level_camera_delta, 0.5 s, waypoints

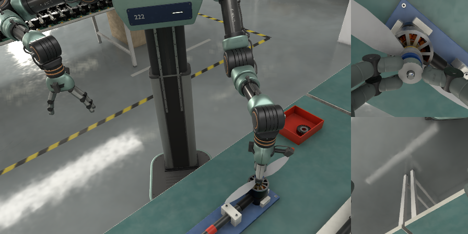R -431 574 783, 0 100 0, 100 0 4, 126, tips 0 -75 146, 12 74 147, -12 74 147. L 201 733 569, 0 100 0, -32 0 -95, 19, tips 0 21 130, 12 -14 131, -12 -14 131. Base. Camera 868, -6 64 77, 100 10 0

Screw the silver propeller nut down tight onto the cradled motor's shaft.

R500500500500500500500 L500500499500624501483t500490495i500509495m500507496 B500500500
